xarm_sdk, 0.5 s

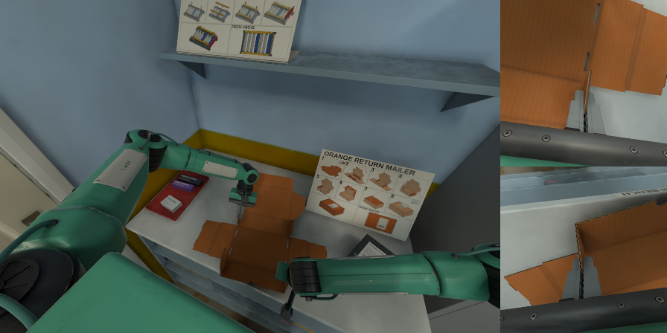R 398 9 58, 28 15 -95, -13 98 12, 2. L 550 271 52, -36 3 -93, -21 97 11, 2. Base. Camera 132 35 766, 68 31 -66, 41 -91 0
right.set_servo_cartesian([398.0, 9.5, 57.9, 173.0, 16.9, -174.5])
right.set_gripper_position(18)
left.set_servo_cartesian([550.0, 271.2, 52.1, 173.4, -20.0, -165.3])
left.set_gripper_position(17)
base.move(0.0, 0.0, 0.0)

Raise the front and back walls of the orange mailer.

right.set_servo_cartesian([409.9, 7.1, 54.9, 163.0, -21.8, -194.0])
right.set_gripper_position(0)
left.set_servo_cartesian([512.9, 269.6, 53.6, 177.8, 11.9, -172.2])
left.set_gripper_position(0)
base.move(-0.1, 0.0, 0.0)
